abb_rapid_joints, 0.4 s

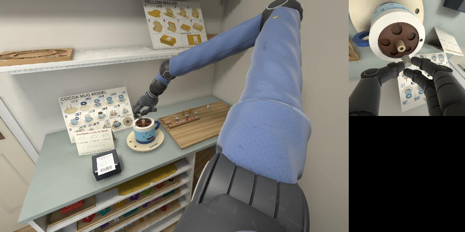R joints 3 117 -22 117 -28 0 59, 680 -658 189, 58 4 -81, 38 87 32, 3, tips 0 -16 175, 15 18 178, -15 2 174. Torso joints 726. Base. Head -60 32. Camera 99 -87 664, 43 -73 -53, -86 -51 0
MoveAbsJ [2.7,116.7,-22.1,117.2,-28.2,0.5,59.0], vmax, fine, tool0;
g_MoveTo 3.1;
Set_thumb [0.0,-15.7,175.1];
Set_index [15.2,18.2,178.1];
Set_middle [-15.2,1.7,174.5];
Set_torso [726.0];
Set_base [0.0,0.0,0.0];
Set_head [-59.6,31.7];

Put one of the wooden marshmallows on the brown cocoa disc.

MoveAbsJ [2.3,116.2,-21.4,117.9,-27.9,0.3,59.2], vmax, fine, tool0;
g_MoveTo 0.5;
Set_thumb [0.0,-8.1,172.2];
Set_index [15.2,6.9,173.9];
Set_middle [-15.2,1.9,174.7];
